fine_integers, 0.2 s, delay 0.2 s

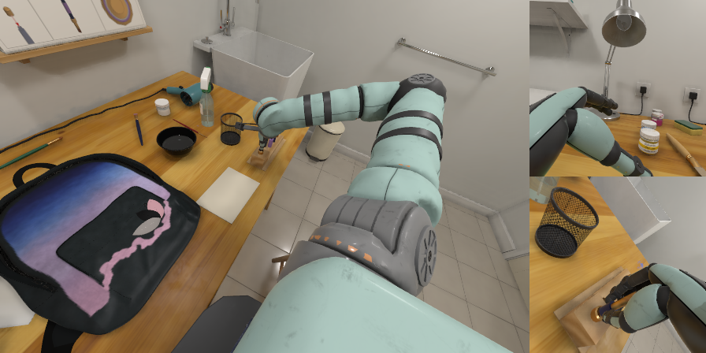R 388 -523 94, 0 -1 -100, 40 -92 1, 6, tips 12 30 104, 21 49 105, 5 47 105. L 341 450 119, 74 -52 -43, -67 -62 -41, 81, tips 13 10 103, 18 -89 104, 3 -89 105. Base. Head -55 43. Camera 150 -67 531, 26 -60 -76, -80 -57 18
38810,-52266,9379,30692,6444,12,560,1174,3016,10432,2051,4922,10530,506,4750,10494,34080,44972,11885,22233,-13373,16322,8060,1268,1026,10333,1783,-8897,10428,340,-8946,10526,0,0,0,-9605,7488

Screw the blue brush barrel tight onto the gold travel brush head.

38924,-52283,9422,29989,9508,-76,1170,1149,2668,10442,2076,5325,10538,496,5149,10491,34160,44902,11890,22240,-13390,16319,8060,1267,1024,10334,1784,-8896,10429,340,-8944,10527,9,-3,-1,-9593,7485
